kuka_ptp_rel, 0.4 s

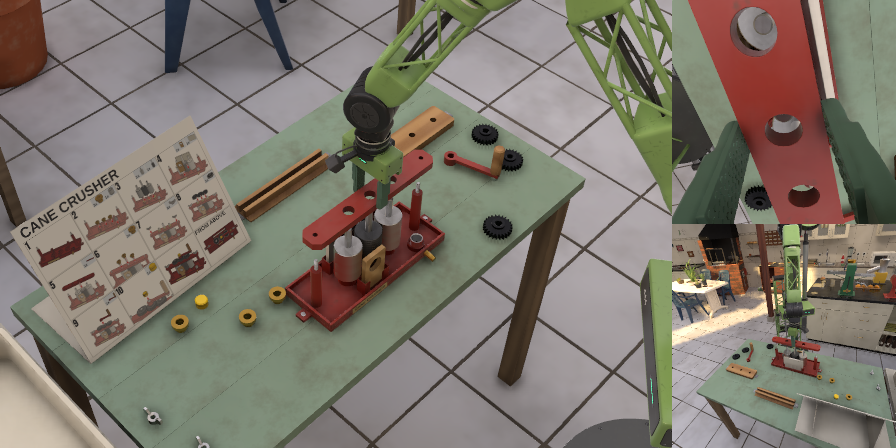R joints 14 33 119 0 29 -68, 712 -157 210, 0 0 -100, 81 -58 0, 50. Torso joints 716. Base. Camera 585 1069 1499, 10 -66 -74, -99 -16 1

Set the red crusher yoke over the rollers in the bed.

PTP_REL {A1 0.02, A2 2.87, A3 1.12, A4 0.00, A5 -3.99, A6 -0.02}
GRIP(38.2)
